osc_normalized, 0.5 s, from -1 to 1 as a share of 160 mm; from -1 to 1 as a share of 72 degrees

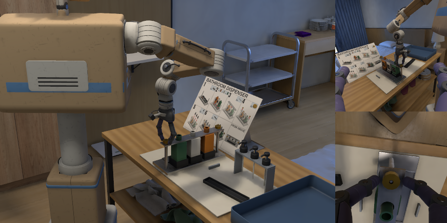R 244 -332 982, 0 0 -100, 78 62 0, 34, tips 0 -25 146, 0 25 147. L 364 152 1260, -13 -99 -7, -99 14 -7, 126, tips 0 75 146, 0 -74 147. Base. Camera -1429 -368 1784, 93 2 -37, 2 -100 0

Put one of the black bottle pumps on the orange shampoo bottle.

[0.000, 0.001, -0.002, 0.002, 0.001, 0.780, 0.46, 0.000, 0.000, 0.000, 0.000, 0.000, 0.000, 0.000, 0.000, 0.000, 0.000, 0.000, 0.000, -1.00, 0.000, 0.000, 0.000, 0.000, 0.000, 0.000, 0.000, 0.000, 0.000]
